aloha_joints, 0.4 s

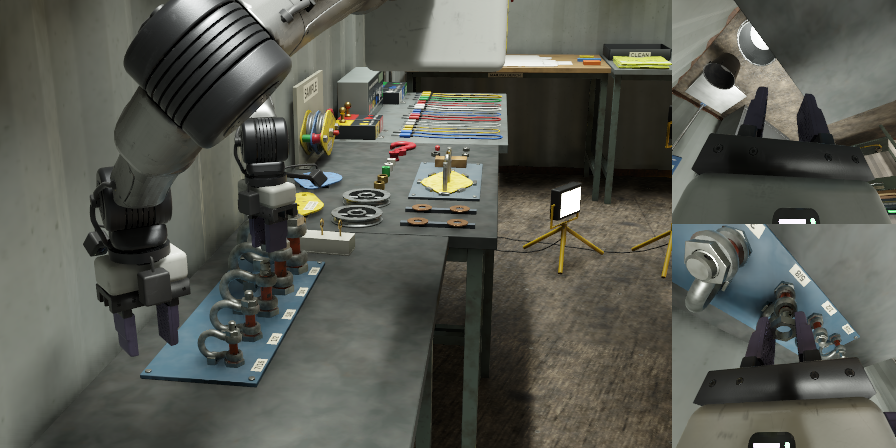R joints 71 22 -127 118 50 -63 -122, 288 -83 137, 0 0 -100, -80 59 0, 27. L joints 49 73 -93 120 55 -61 11, 316 366 169, -1 0 -100, -72 -70 1, 38. Torso joints 761. Base. Camera -77 1221 597, 18 -94 -31, -98 -18 -2
[0.852, 1.274, -1.627, 2.093, 0.967, -1.065, 0.186, 0.41, 1.244, 0.383, -2.224, 2.054, 0.874, -1.100, -2.126, 0.29, 0.761, 0.000, 0.000, 0.000]

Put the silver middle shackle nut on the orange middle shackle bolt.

[0.853, 1.275, -1.626, 2.094, 0.968, -1.066, 0.186, 0.41, 1.290, 0.305, -2.303, 1.992, 0.899, -1.004, -2.503, 0.00, 0.761, 0.000, 0.000, 0.000]
